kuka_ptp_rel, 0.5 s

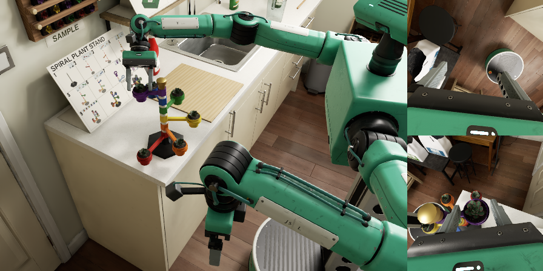R joints 97 5 -95 29 -40 84 -78, 788 11 279, -14 69 -71, 98 20 0, 61. L joints 6 107 9 104 111 -100 17, 436 547 335, 0 0 -100, 0 -100 0, 110. Torso joints 700. Base. Camera 415 933 979, 11 -72 -69, -98 -18 3

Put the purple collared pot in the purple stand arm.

R: PTP_REL {A1 5.50, A2 0.84, A3 -1.59, A4 1.21, A5 3.36, A6 2.63, A7 3.16}
L: PTP_REL {A1 0.08, A2 0.09, A3 0.07, A4 0.03, A5 0.11, A6 -0.09, A7 0.06}
SET_torso({t1 -1.0})
